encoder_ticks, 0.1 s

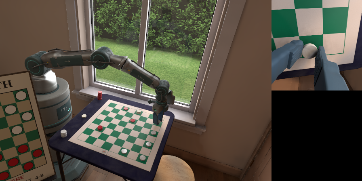R joints -5 71 45 8 61 26, 794 98 742, 5 12 -99, 41 90 13, 28. Torso joints 104. Base. Camera 856 -852 1484, -21 84 -50, 96 28 7
1990,2861,2555,2136,2738,2346,28,104,0,0,2048

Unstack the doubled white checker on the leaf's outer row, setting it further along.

1982,2880,2540,2129,2735,2361,19,104,0,0,2048
